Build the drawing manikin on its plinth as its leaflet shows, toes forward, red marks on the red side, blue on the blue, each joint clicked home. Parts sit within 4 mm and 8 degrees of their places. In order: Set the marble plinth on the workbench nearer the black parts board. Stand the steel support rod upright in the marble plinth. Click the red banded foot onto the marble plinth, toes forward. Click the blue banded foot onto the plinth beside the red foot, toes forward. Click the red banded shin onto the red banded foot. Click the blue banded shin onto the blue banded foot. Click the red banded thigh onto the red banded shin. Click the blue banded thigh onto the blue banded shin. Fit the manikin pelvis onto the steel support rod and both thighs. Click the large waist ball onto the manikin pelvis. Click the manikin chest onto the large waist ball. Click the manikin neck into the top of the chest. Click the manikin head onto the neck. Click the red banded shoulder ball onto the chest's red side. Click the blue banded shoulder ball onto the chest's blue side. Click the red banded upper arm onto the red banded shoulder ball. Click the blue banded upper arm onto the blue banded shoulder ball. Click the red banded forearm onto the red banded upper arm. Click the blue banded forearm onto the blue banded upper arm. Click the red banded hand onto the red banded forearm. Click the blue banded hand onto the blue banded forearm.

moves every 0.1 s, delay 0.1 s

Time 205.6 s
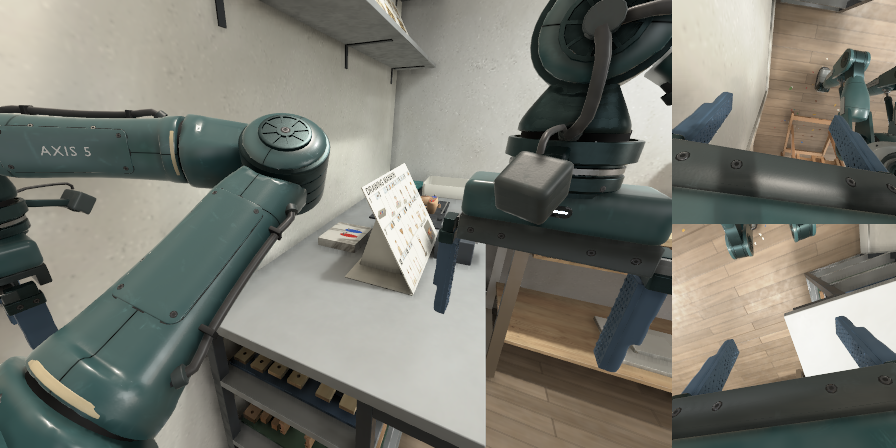C521 R541540299500600501416500554110e595499248 L415558315500600499584500446110e490509324 E532521

hold
B501499500
B503496500
B506492500
B508487500
B511483500
B514479500
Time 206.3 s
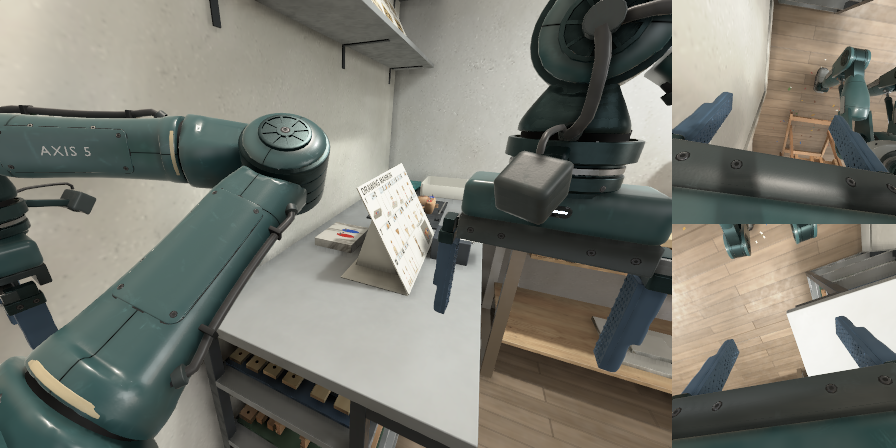C521 R541540299500600501416500554110e595499248 L416558315500600499584500446110e490509324 E532521

B516476500
B518473500
B520470500
B522468500
B524466500
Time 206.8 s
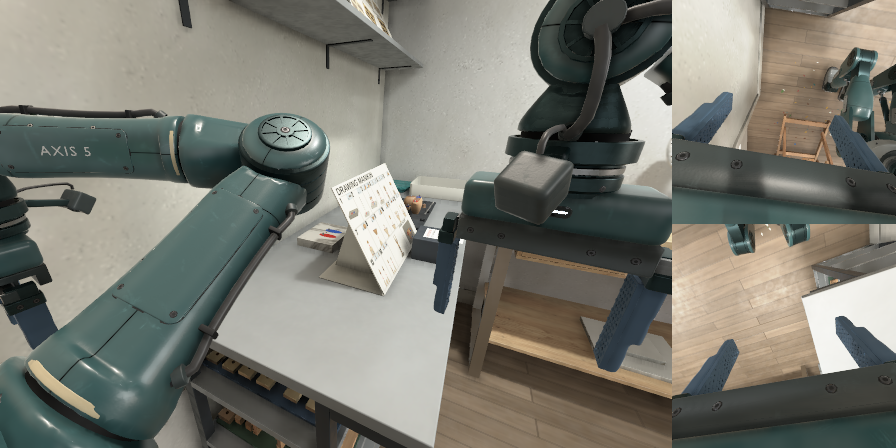C521 R541540299500600501416500554110e595499248 L415558315500600499584500446110e490509324 E532521

B524465500
B525463500
B525463500
B525462500
B525462500
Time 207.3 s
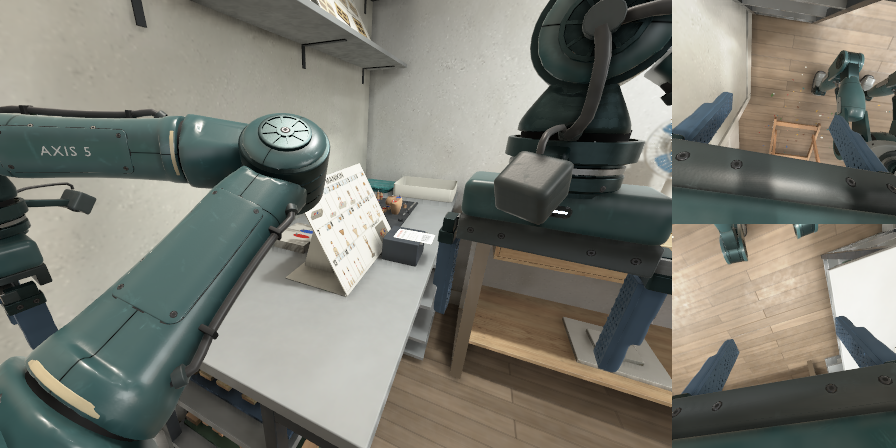C521 R541540299500600501416499554110e595499248 L415558315500600499584500446110e490509325 E532521

B525463500
B525465500
B523467500
B521469500
B519471500
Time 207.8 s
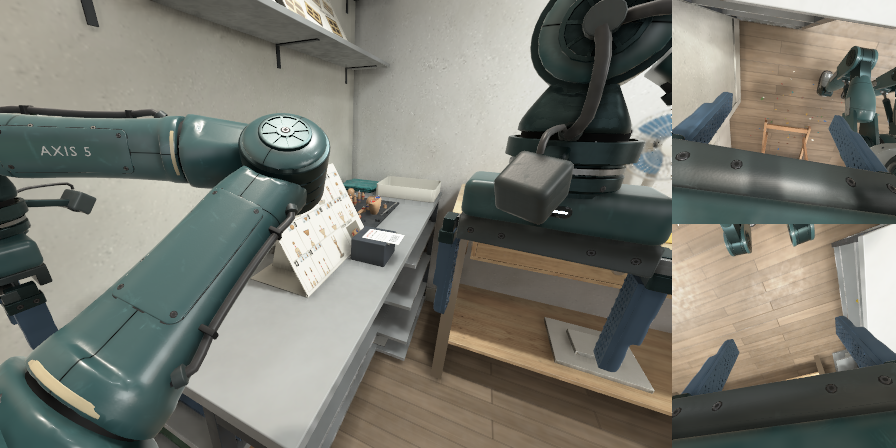C521 R541540299500600501416499554110e595499248 L415558315500600499584500446110e490509324 E532521

B518474500
B516477500
B513481500
B510484500
B508488500
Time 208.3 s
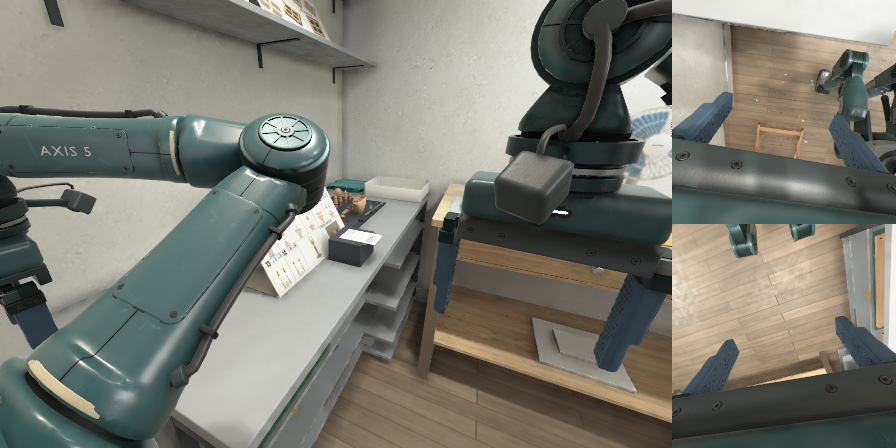C521 R541540299500600501416499554110e595499248 L415558315500600499584500446110e489509324 E532521

B505492500
B503497500
B506500501
B516502501
B530503500
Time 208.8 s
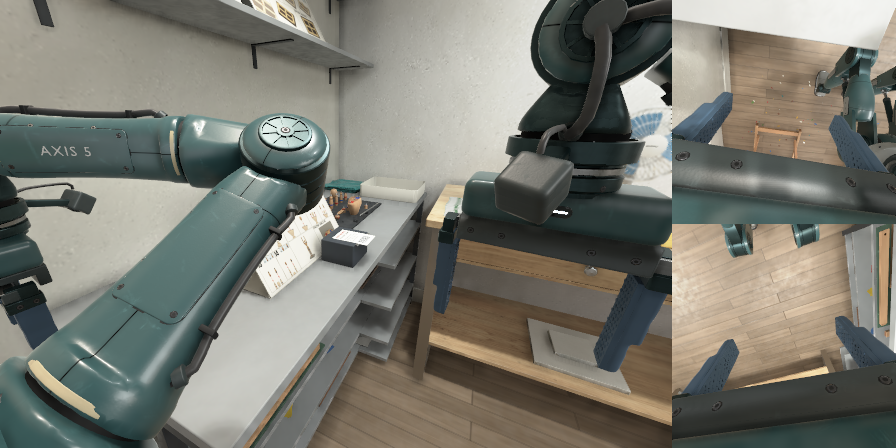C521 R541540299500600501416499554110e595499249 L416558315500600499584500446110e490509325 E532521

B543504500
B552505500
B558506500
B561506501
B559506501
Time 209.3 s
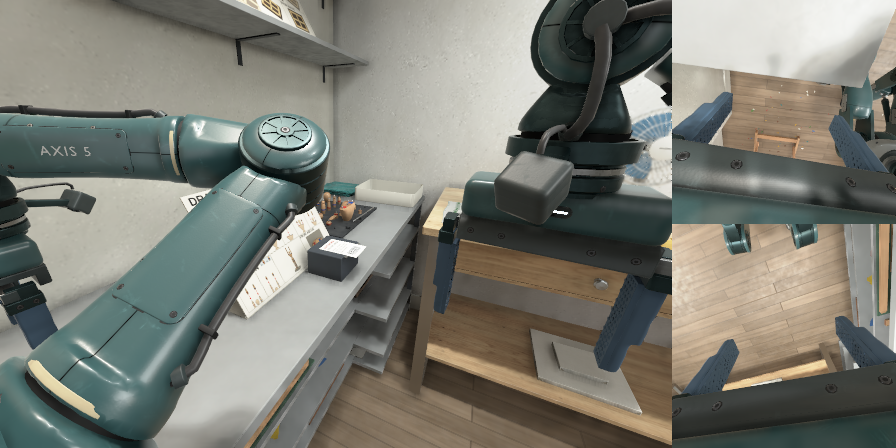C521 R542540299500600501416499554110e595499249 L416558315500600499584500446110e490509325 E532521

B554505500
B546505500
B536504501
B525502500
B512501500
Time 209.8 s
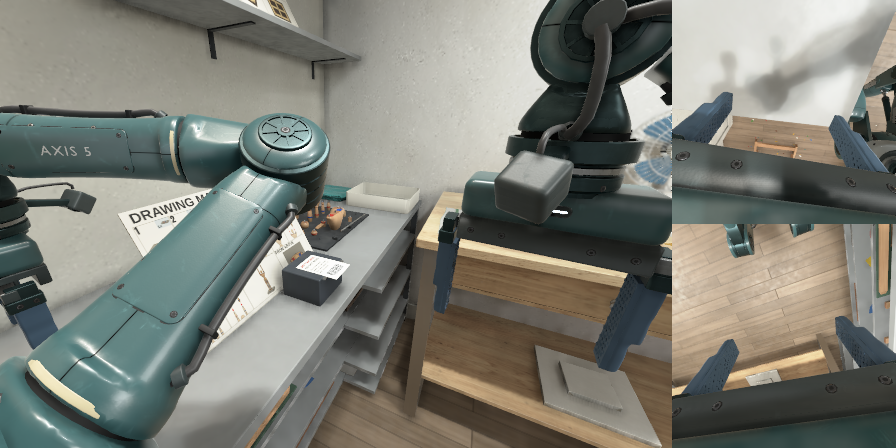C521 R541540299500600501416499554110e595499248 L415558315500600499584500446110e489509324 E532522

hold
hold
hold
hold
hold
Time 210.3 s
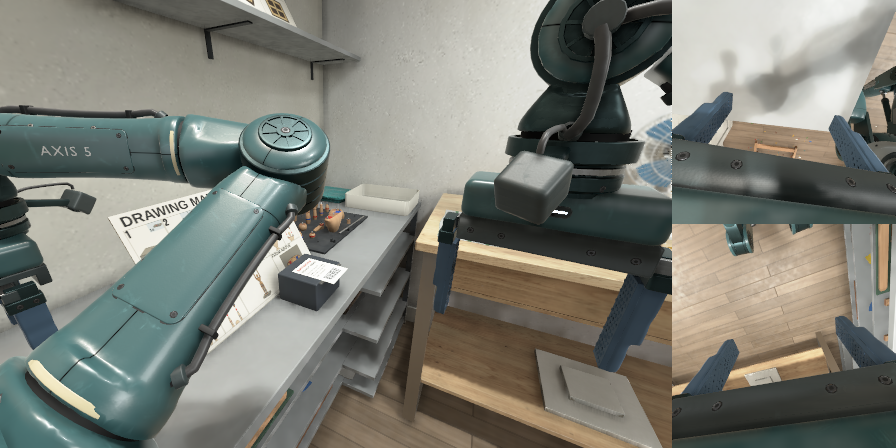C521 R541540299500600501416499554110e595499248 L415558315500600499584500446110e490509325 E532521

hold
R500499500 L500499500
R500496500e500496500 L500496500e500496500
R500491500e500491500 L500491500e500491500
R500486500e500486500 L500486500e500486500
R500482500e500482500 L500482500e500482500
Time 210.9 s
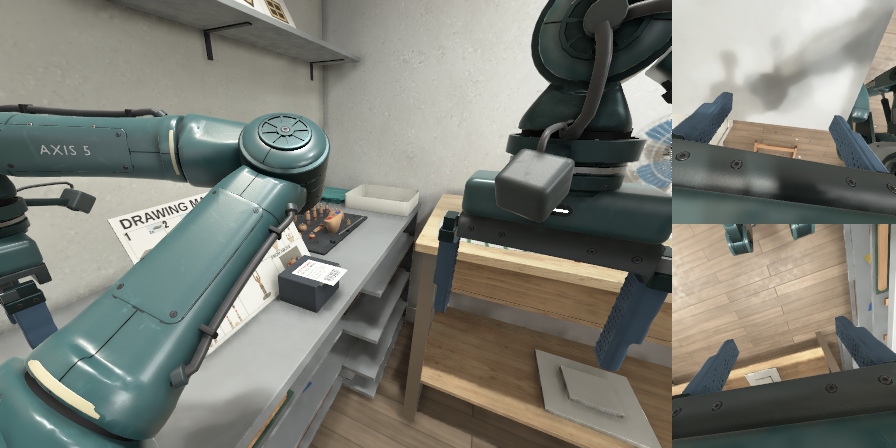C521 R542540299500600501416499554110e595498248 L415557315500600499584500446110e490508324 E532521

R500478500e499479500 L500477500e500479499
R500475500e499478500 L500475500e500478499
R500475500e499478500 L500476500e500478499
R500478500e500479500 L500479500e500479500
R500480500e500479500 L500480500e500479500
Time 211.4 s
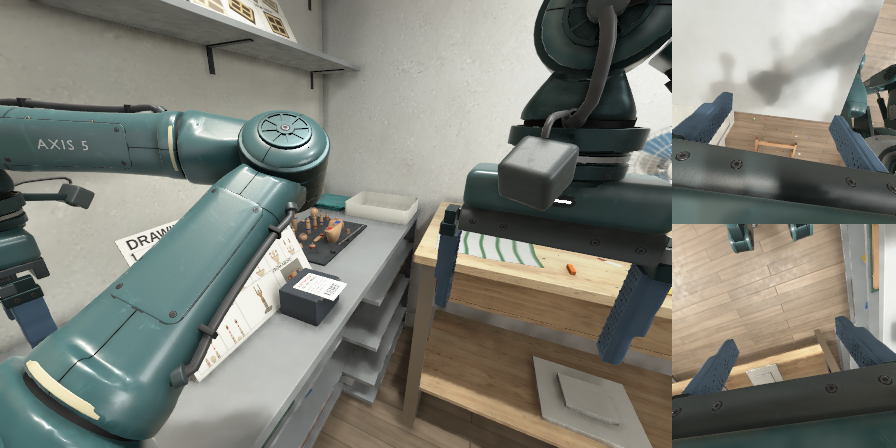C521 R542538299500600501416499554110e595498248 L416556315500600499584500446110e490508324 E532521

R500480500e500480500 L500480500e500480500
R500480500e500480500 L500480500e500480500
R500481500e500480500 L500480500e500480500
R500481500e500480500 L500481500e500480500
R500480500e500480500 L500480500e500480500
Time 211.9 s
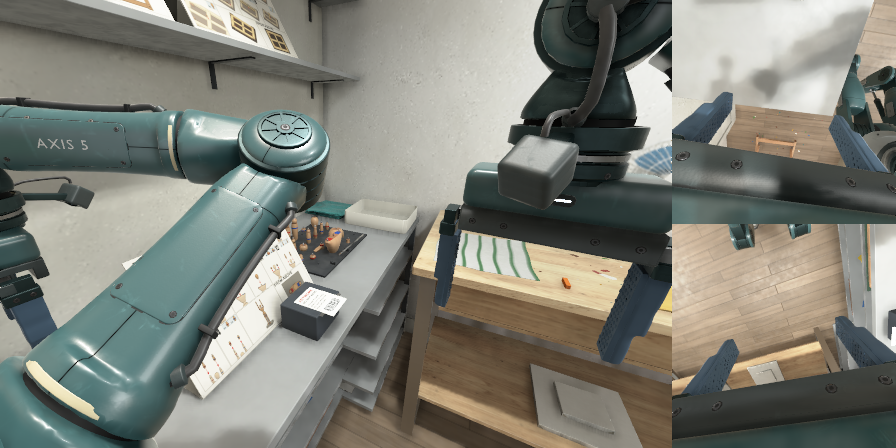C521 R541538299500600501416499554110e595498248 L416556315500600499584500446110e490508324 E532521

R500481500e500480500 L500481500e500480500
R500480500e500480500 L500480500e500480500
R500481500e500480500 L500481500e500480500
R500480500e500480500 L500480500e500480500
R500480500e500481500 L500481500e500481500
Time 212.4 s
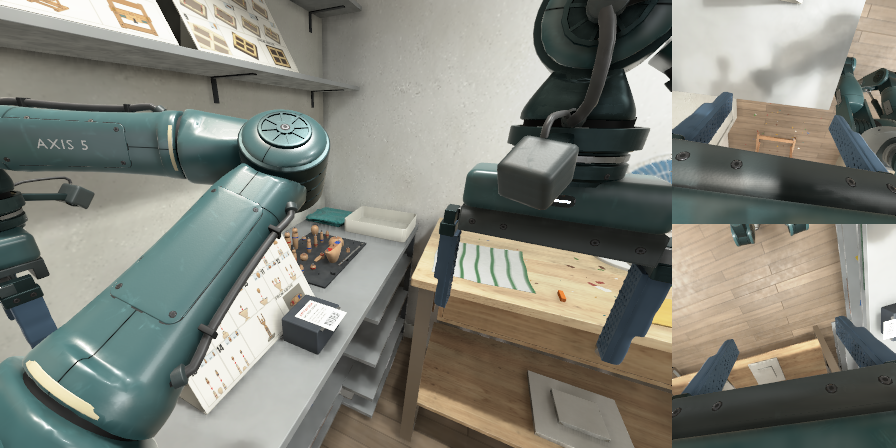C521 R541538299500600501416499554110e595498248 L415556315500600499584500446110e490508324 E532521

R500481500e500482500 L500481500e500482500
R500482500e500482500 L500482500e500482500
R500482500e500481500 L500482500e500481500
R500482500e500481500 L500482500e500481500
R500481500e500481500 L500481500e500481501
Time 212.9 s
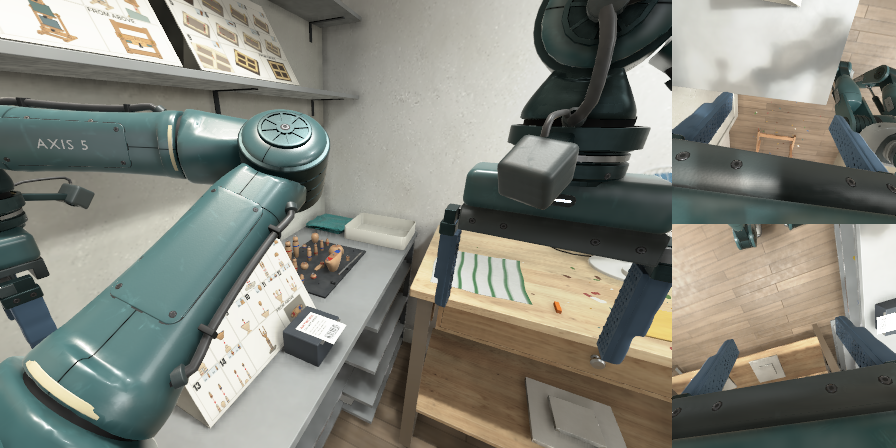C521 R541538299500600501416499554110e595498248 L416556315500600499584500446110e490508324 E532521

R500483500e501481501 L500483500e500481501
R500487500e502482501 L500486500e500483502
R500492500e501488500 L500491500e500489501
hold
R500499500
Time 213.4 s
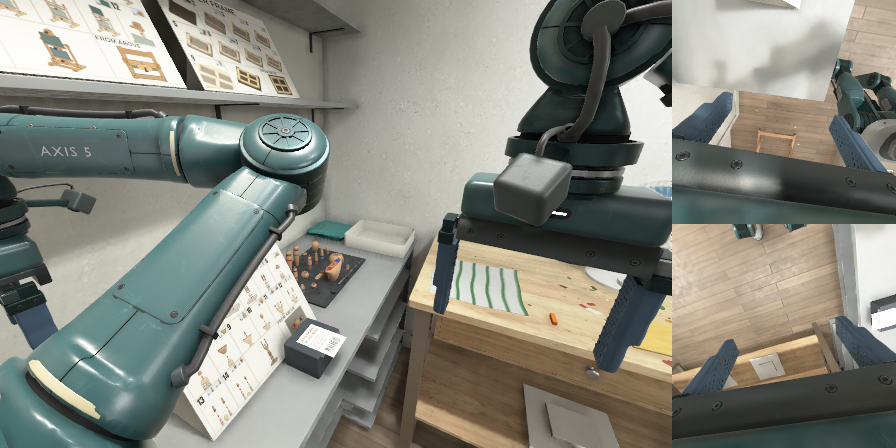C521 R541540299500600501416500554110e595499248 L415558315500600499584500446110e490509325 E532521

hold
hold
hold
B501500500
B507501500
B516502500
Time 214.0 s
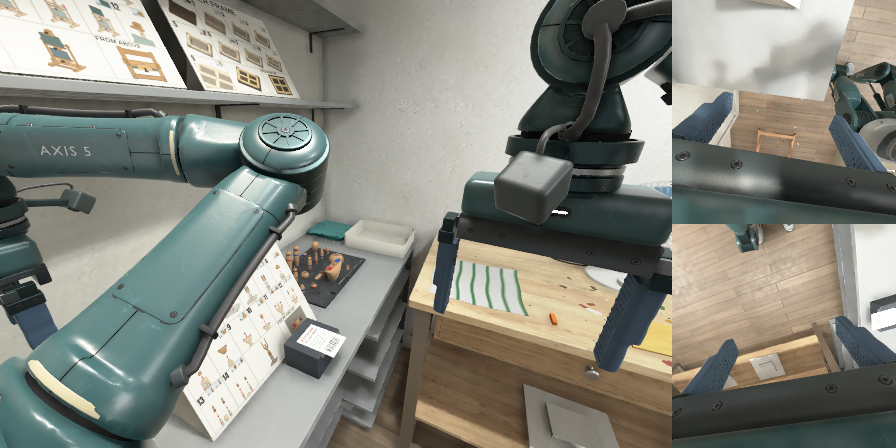C521 R541540299500600501416499554110e595499248 L416558315500600499584500446110e490509325 E532521

B525503500
B533503500
B540504499
B547505499
B553506499
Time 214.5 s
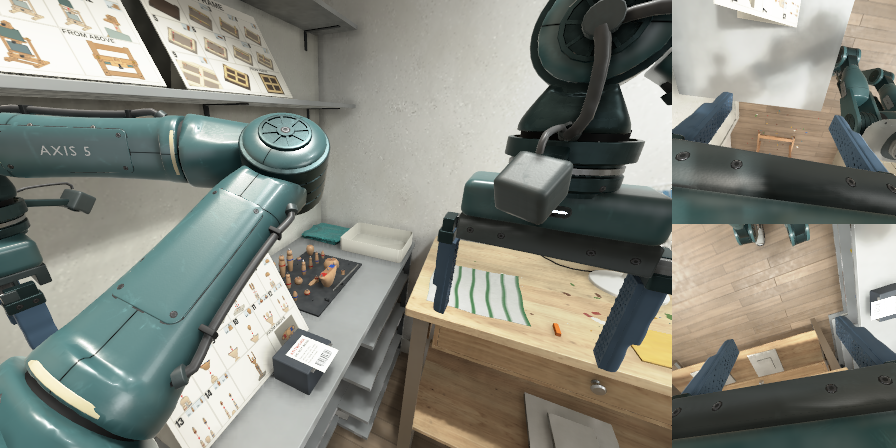C521 R541540299500600501416499554110e595499248 L416558315500600499584500446110e490509325 E532521

B558507500
B563507500
B565507500
B567507499
B568507499
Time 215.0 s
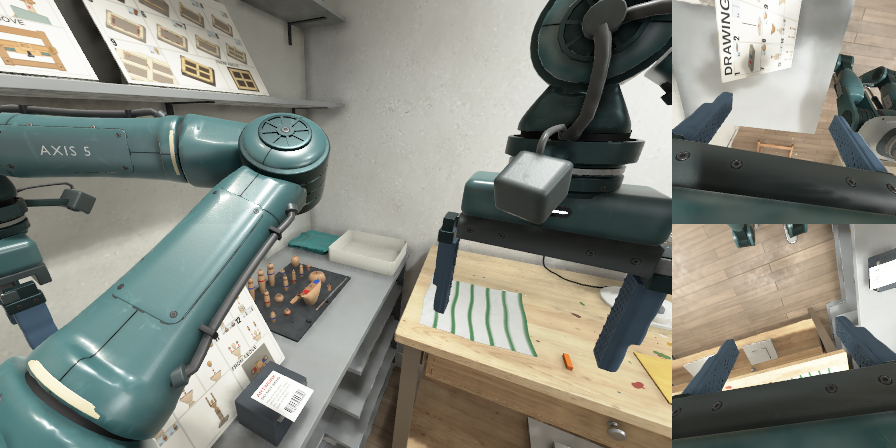C521 R541540299500600501416499554110e597499251 L415558315500600499584500446110e491509328 E532521

B570508499
B568508499
B567508499
B564507500
B561506500
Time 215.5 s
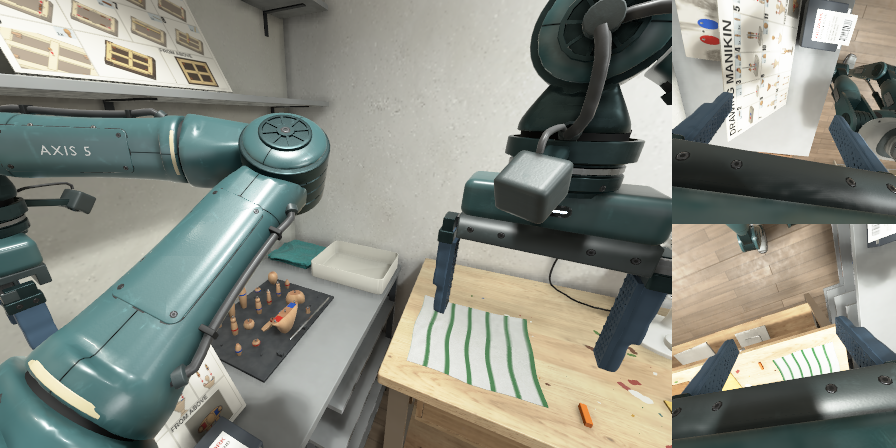C521 R541540299500600501416499554110e595499248 L415558314500600499584500446110e490509324 E532522

B556506500
B549505499
B543505499
B536504500
B528503500
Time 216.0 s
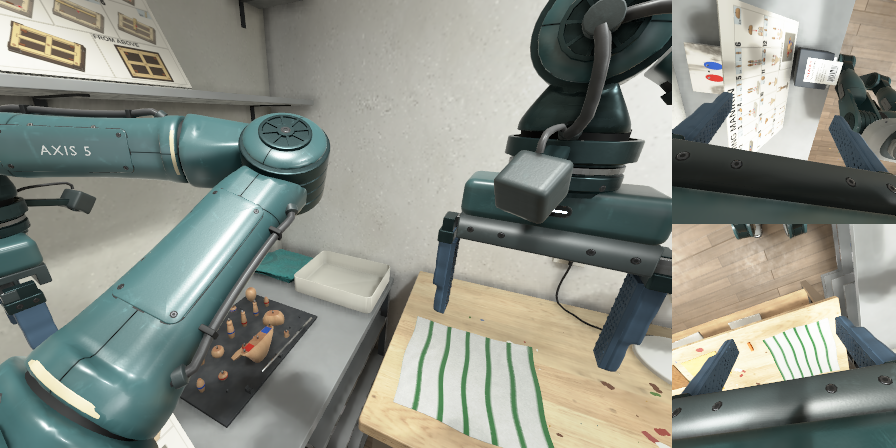C521 R541540299500600501416499554110e596499250 L415558315500600499584500446110e490509326 E532522

B520502500
B512501500
hold
hold
hold
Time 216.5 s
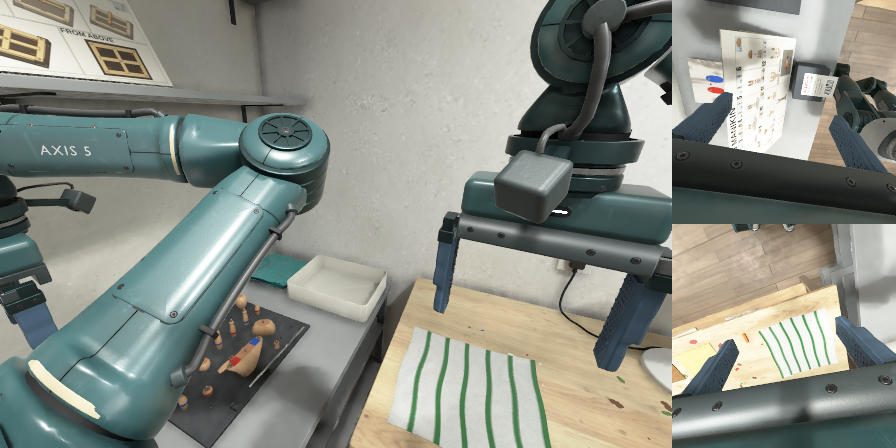C521 R541540299500600501416499554110e595499248 L415558314500600499584500446110e490509324 E532522

hold
hold
hold
hold
R505502497500504500460 L491504500500497500460
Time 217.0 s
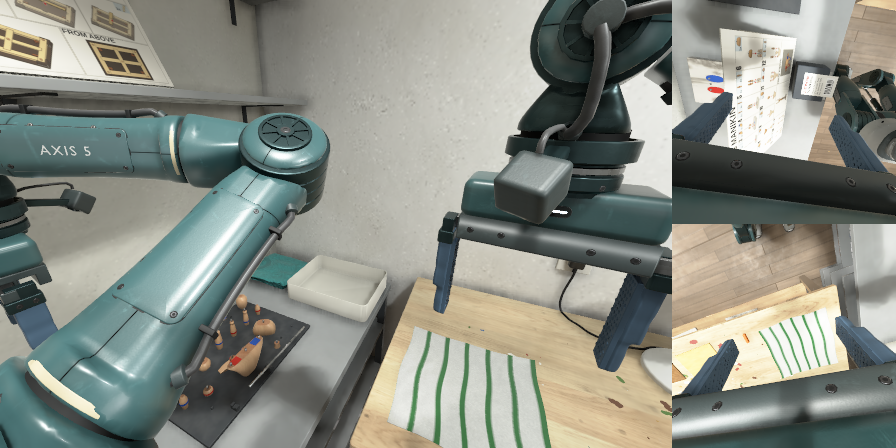C521 R541540299500600501416499554110e595499248 L416558315500600499584500446110e490509324 E532521

R512506494500508500460 L480508501500492500460
R519509490500512500460 L467512502500488500460
R524511487500516500460 L459516502500484500500
R527513486500519500460 L453518502501482500500
R528514486499519500460 L451519502501481501500
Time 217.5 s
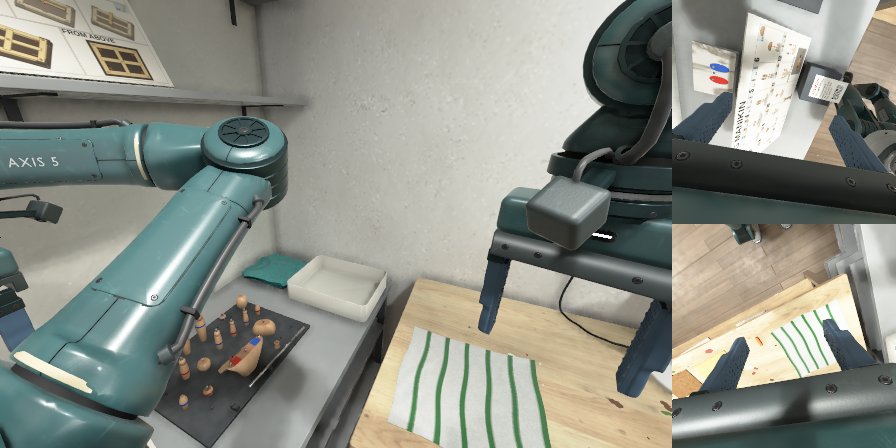C521 R549544295500600501427499568079e602500242 L403563315500600499592499461110e476510331 E532521

R529514485499519500500e519503476 L450519502501481501460
R529513485500519499500 L451519502500481500468
R528513485500519499500 L451519502500481500500
R528513486499519500500 L451519502501481501500
R529513486499519500500 L452520503501481501500
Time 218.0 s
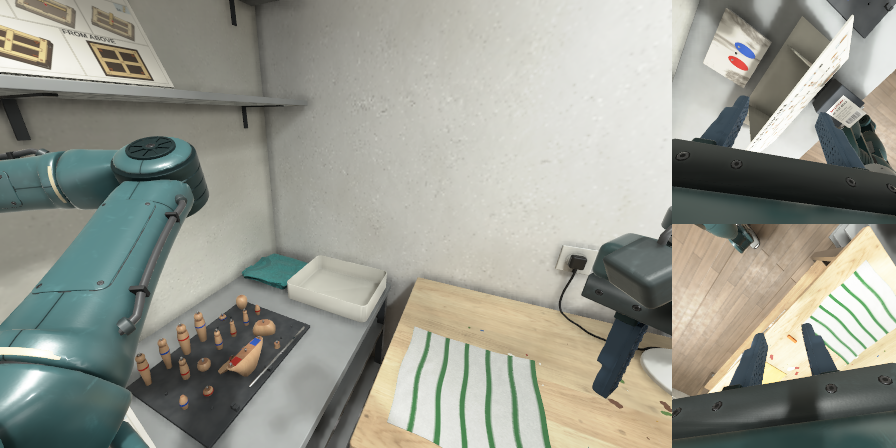C521 R565551287501600501456499590039e612503230 L376573317501600499600499496071e448516335 E532521

R529513485500519500500 L455522503501481501500
R528514485500519500500e512508474 L460525502500481501500
R528514485500519499500 L466528501500482501500
R529513486500519499500 L472533501500481501500
R529513486499519500500 L478537502501481500500
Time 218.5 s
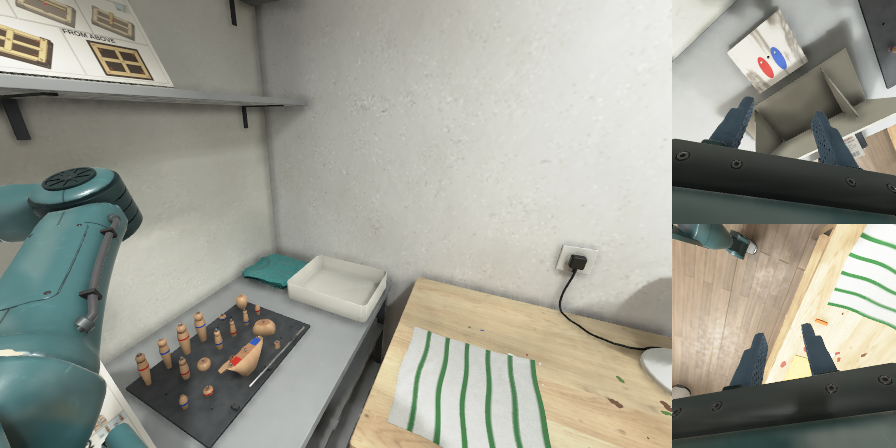C521 R580559279500600501491499600039e620508215 L353586318500600499595500530066e426524332 E532521

R528513485499519500500 L485540502501481500500
R528514485500519500500 L490544501500481501500
R529514485500519499500 L494547500500481501500
R528513486499519499500e505511477 L497548500500481500500
R527513486500518500500e503510478 L498550500500481500500
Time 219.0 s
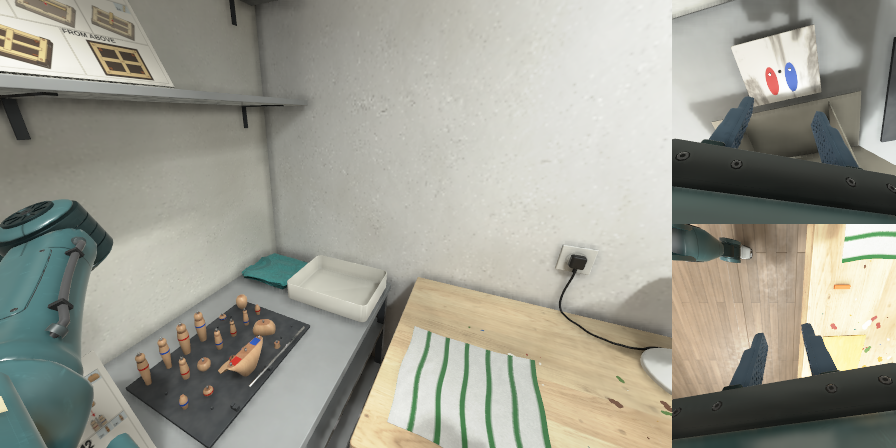C521 R596566271500600500528500596039e625516202 L345609318500600500578500562066e416534329 E532521

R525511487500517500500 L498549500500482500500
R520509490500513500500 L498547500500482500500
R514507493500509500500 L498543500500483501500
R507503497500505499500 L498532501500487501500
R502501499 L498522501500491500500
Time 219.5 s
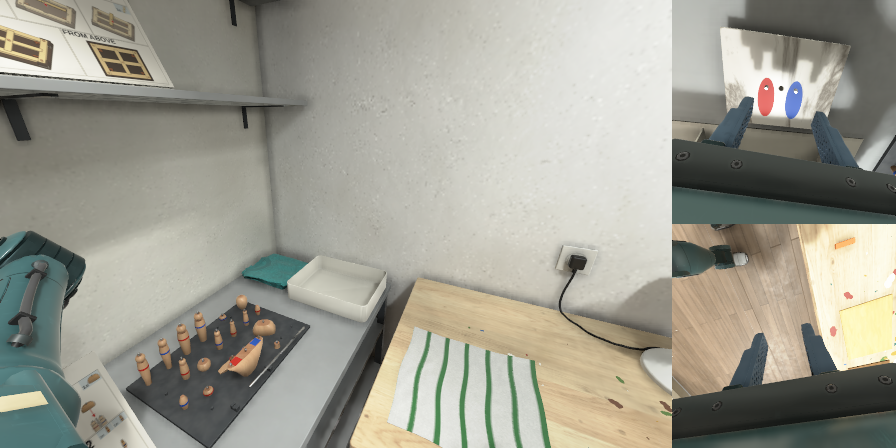C521 R608572265499600500553500585039e627522192 L344636318500600500553500585066e408543324 E532521

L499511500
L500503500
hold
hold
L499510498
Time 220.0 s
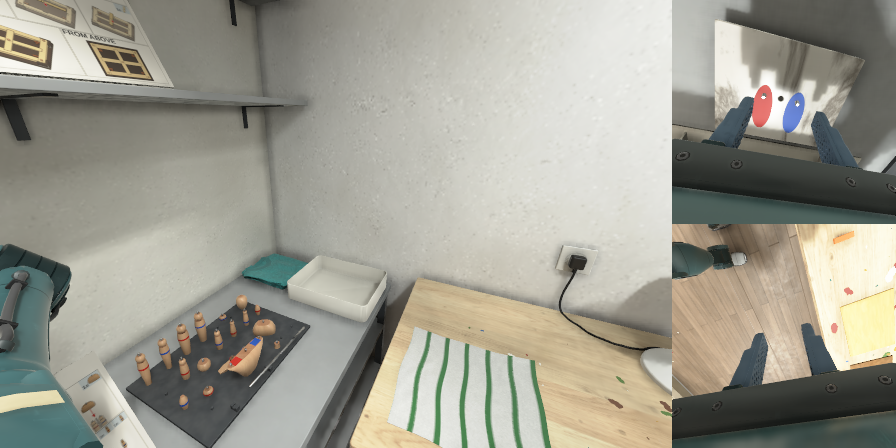C521 R608573264500600500554500584039e627522192 L343642318500600500546500589066e406545322 E532521

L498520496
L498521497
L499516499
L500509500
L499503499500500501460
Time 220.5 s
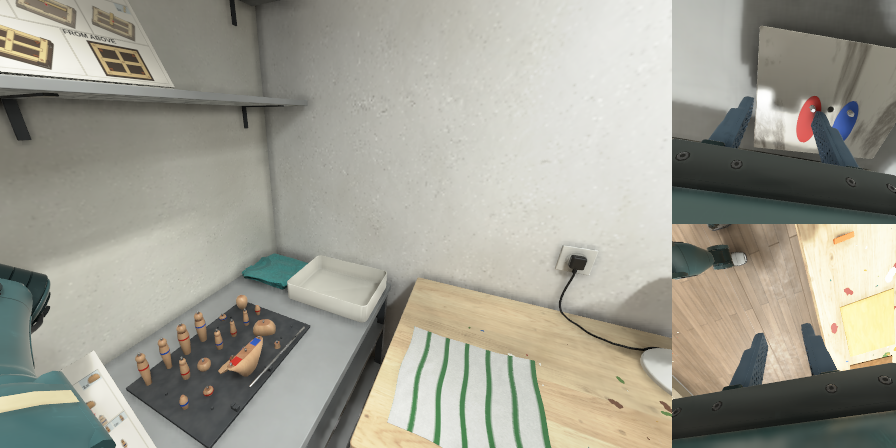C521 R608572264500600500554500584039e627522192 L343650317500600500546500589067e401548318 E532521

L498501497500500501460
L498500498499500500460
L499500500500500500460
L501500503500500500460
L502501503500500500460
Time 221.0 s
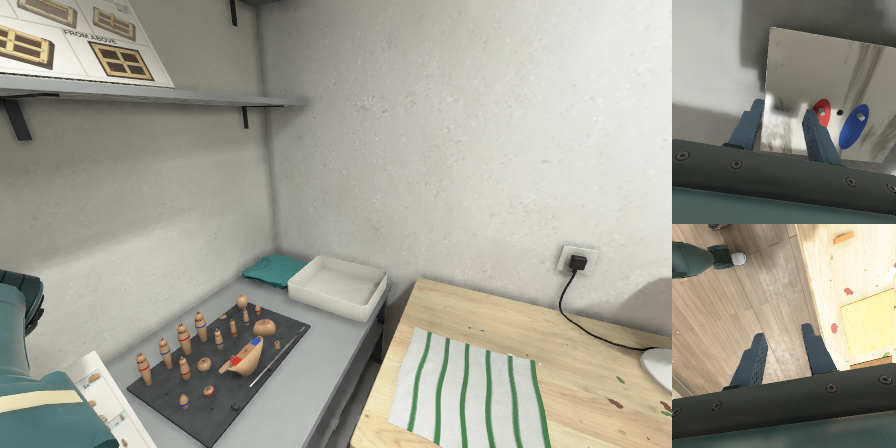C521 R608572264500600500554499584039e627522192 L343650317500600500546500589035e401548318 E532521

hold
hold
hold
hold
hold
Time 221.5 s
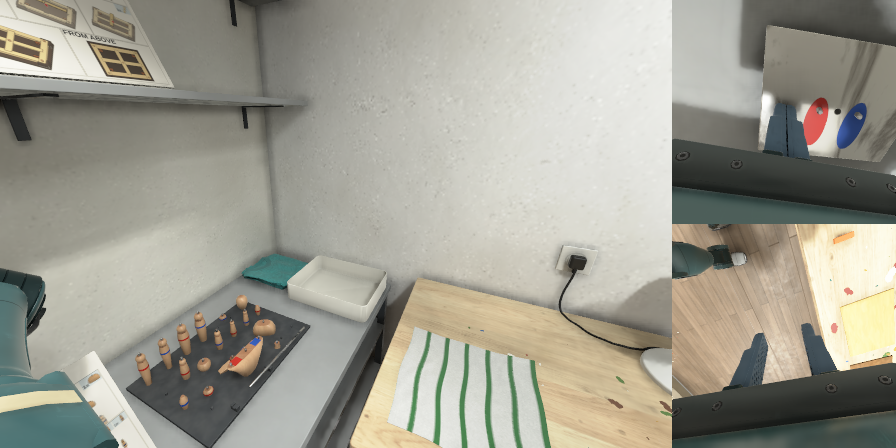C521 R608572264500600500554500584039e627522192 L343650317500600500546500589000e401548318 E532521

hold
L500493501
L501486502500500500540
L502486506500499500540
L503491512500498500540e504495506
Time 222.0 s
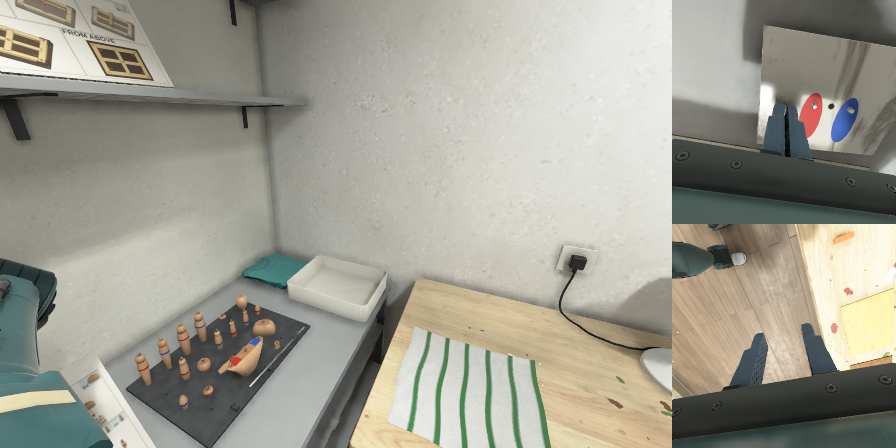C521 R608572264500600500554500584039e627522192 L343646318500600500546500589011e404546321 E532521

L504497521500496500540
L506500528500495500540
L506501526500496500537
L505500519500497500500
L503500510
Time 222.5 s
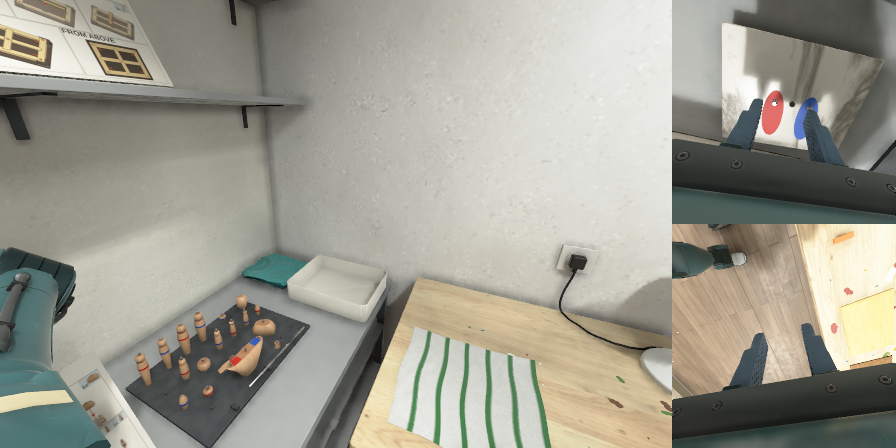C521 R608572264500600500554500584039e627522192 L346645329500600500540500592051e406546323 E532521

L501500504500499500500
hold
hold
L499506499
L498511499
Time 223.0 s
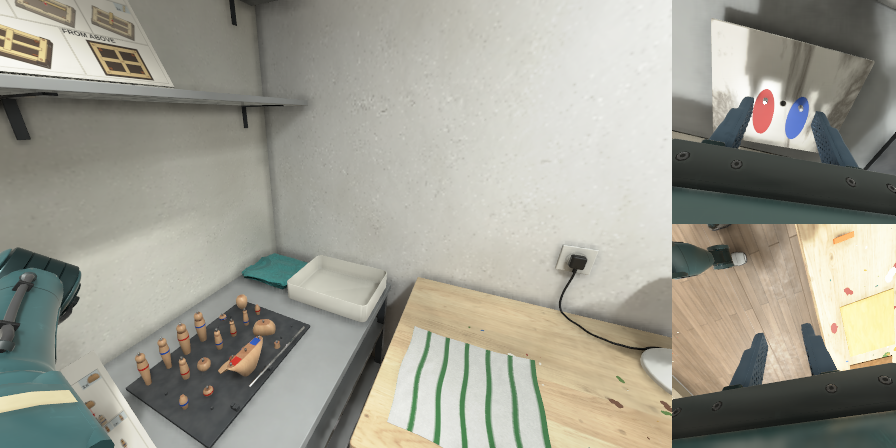C521 R608572264500600500554500584039e627522192 L346646331500600500538500592066e407547323 E532521

L498513499
L500511500
L500506500
hold
L500502500501500500460
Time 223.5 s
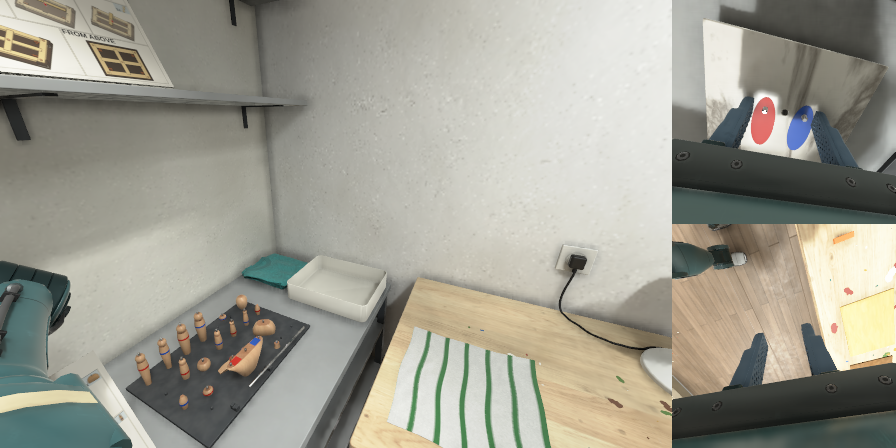C521 R608572264500600500554500584039e626522192 L346650331499600499538501592066e405550321 E532521

L500502500501500500460
L500502501500500499460
L501502502500500499460
L499502499501500500460
L499502499501500500490
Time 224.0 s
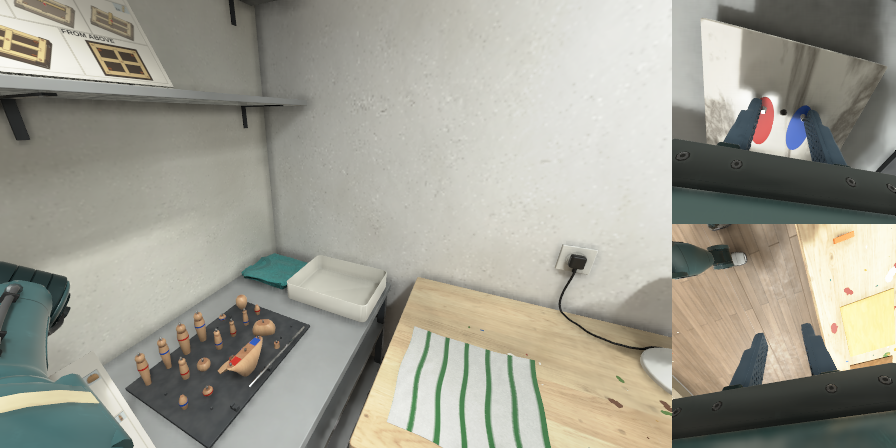C521 R608572264500600500554500584039e626522192 L346650331500600499538501592050e405550321 E532521

L499502499500500500490
L499502499500500500490
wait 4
L499499499
L499496499
L499492499
L499489499
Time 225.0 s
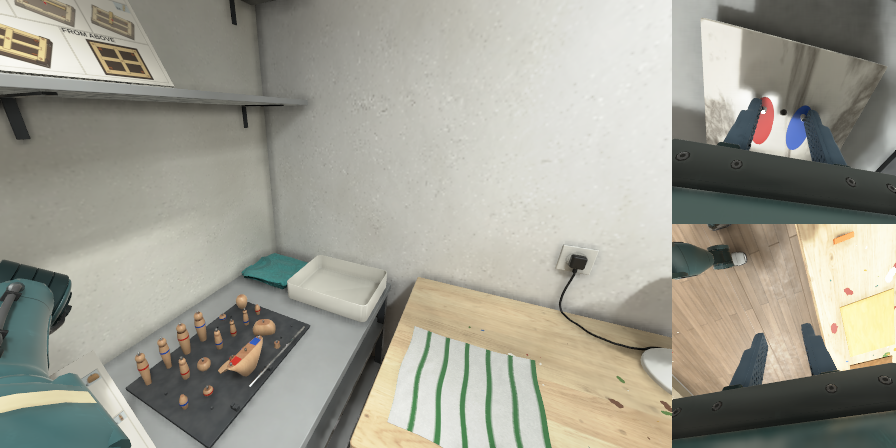C521 R608572264500600500554500584039e627522191 L346650331500600499538501592049e406549321 E532521

L500485499
L501484500
L500479500
L499481500
hold
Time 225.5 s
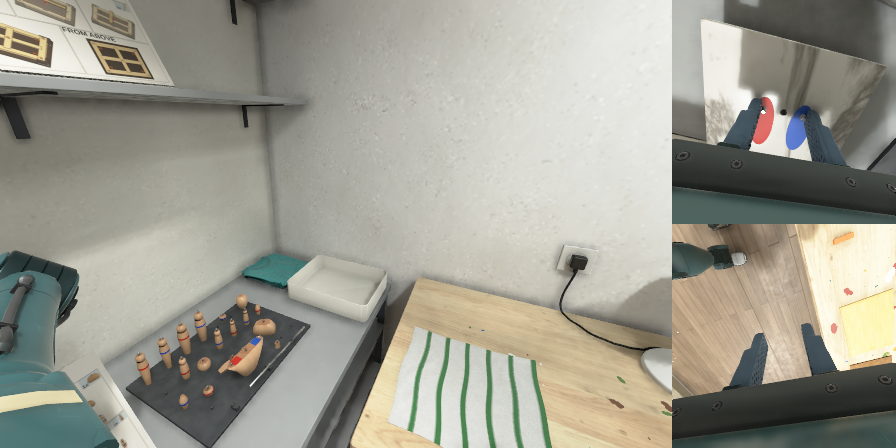C521 R609572264501600500554500584039e627522191 L346645331500600500538500592049e408547323 E532521

L501494499
hold
hold
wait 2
L501493499
hold
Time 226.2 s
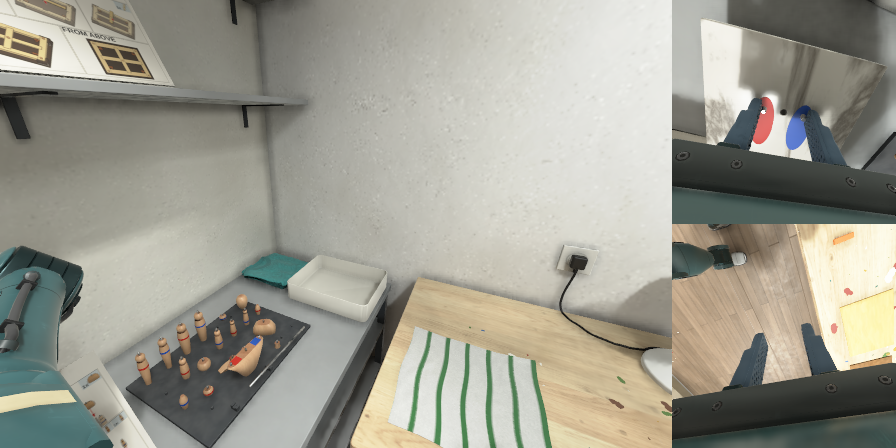C521 R609572264501600500554500584039e627522191 L346644331500600499538501592049e408546324 E532521

L501493499
hold
hold
L502489502
L504484505
L506477509501501500500
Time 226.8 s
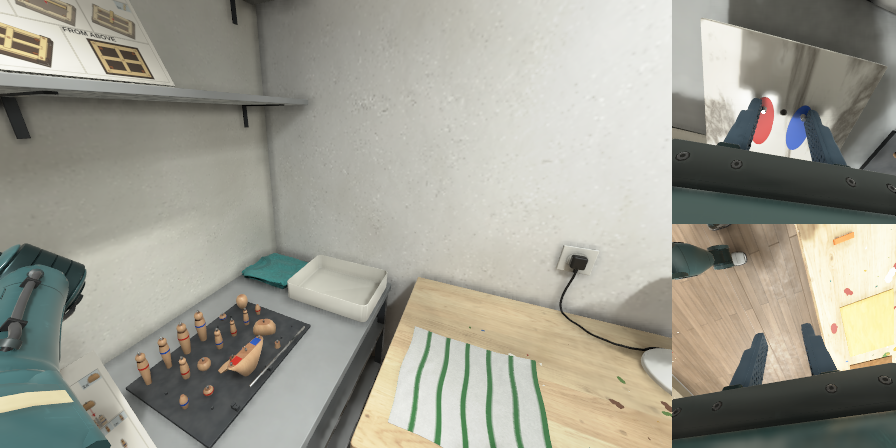C521 R609572264501600500554500584039e627522191 L347642332500600499538501592049e410545325 E532521

L508471511e512485509
L509466513500501500500
L510463515500502500500
L510462517
L511462518500502501500
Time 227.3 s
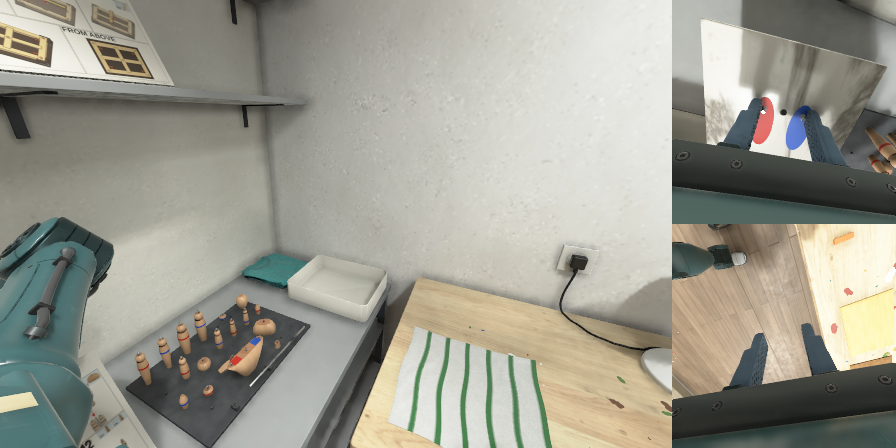C521 R609572264501600500554500584039e627522191 L351628339501600500540500592049e416539329 E532521

L513465520
L514469524500501500500e516486506
L517475529500502500500e515490506
L519479533e517494507
L522485538e515499507
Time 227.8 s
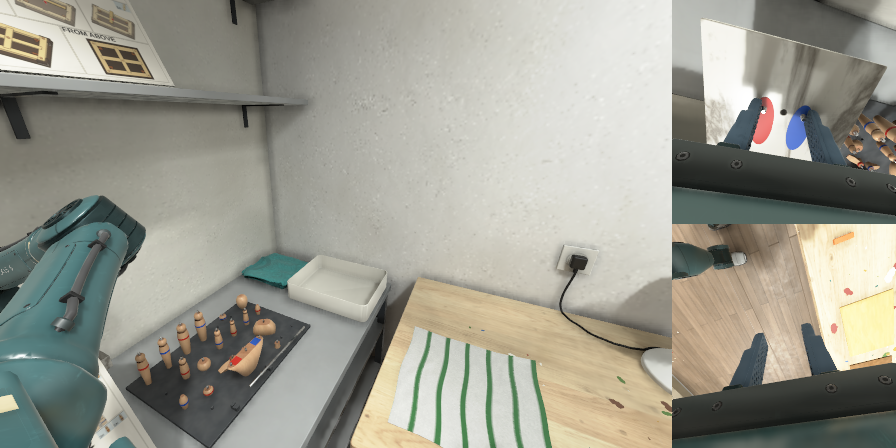C521 R609572264501600500554500584039e627522191 L359615352500600500542500591049e426533333 E532521

L523490539500501500500e513502505
L524492539500502500500e511504505
L526493538501502500500e512504505
L528493533e514502505
L531493525e518500506
